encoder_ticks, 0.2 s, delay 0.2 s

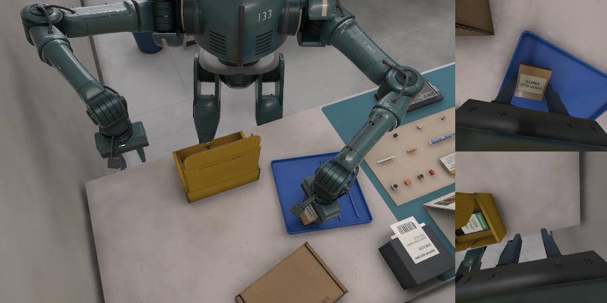R joints 121 55 -118 103 -74 84 23, 455 -281 142, 1 0 -100, 35 -94 0, 40. L joints 87 35 -95 78 89 -83 -24, 544 202 19, 0 1 -100, -93 -38 0, 55. Torso joints 308. Base. Camera 864 -18 865, -52 -2 -86, -2 100 -1
3422,2669,706,3217,1208,3004,2307,40,3036,2448,963,2940,3057,1107,1770,55,308,0,0,2048

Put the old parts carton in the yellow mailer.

3428,2669,709,3216,1212,3011,2306,40,3119,2460,980,2974,3109,1033,1788,53,303,0,0,2048
